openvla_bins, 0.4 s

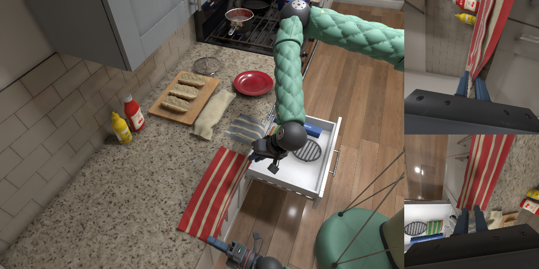R 191 87 958, -36 39 85, -93 -18 -32, 15. L 31 367 899, -87 -30 40, 12 65 75, 14. Base. Camera 1366, -8 -64 -76

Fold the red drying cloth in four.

128 128 128 128 128 128 34 128 128 129 128 128 128 1 128 128 128
